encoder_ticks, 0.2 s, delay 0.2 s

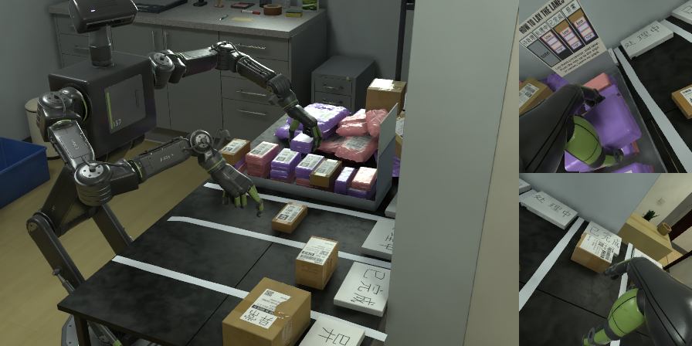R joints 71 29 -75 100 43 -76 70, 546 -47 188, 0 15 -99, 100 3 1, 96, tips 15 -9 123, 24 101 126, 7 103 125, -10 40 66, -21 39 60. L joints 58 83 -68 103 67 -47 41, 485 434 171, 3 -13 -99, -98 -19 -1, 62, tips 14 -5 124, 24 -82 125, 6 -82 125, -10 -41 58, -22 -41 53. Torso joints 413. Base. Camera 1408 -1339 1073, -47 76 -45, 85 52 -2
2854,2381,1196,3190,2537,1185,2848,96,15,-9,123,24,101,126,7,103,125,-10,40,66,-21,39,60,2711,2992,1275,3221,2805,1516,2519,62,14,-5,124,24,-82,125,6,-82,125,-10,-41,58,-22,-41,53,413,0,0,2048

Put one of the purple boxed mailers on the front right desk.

2802,2432,1280,3210,2649,1233,2908,96,15,-9,123,24,103,125,7,103,125,-10,40,66,-21,39,60,2761,2955,1272,3248,2927,1462,2637,47,17,-41,119,23,-66,123,6,-65,121,-10,-43,56,-22,-42,51,413,0,0,2048
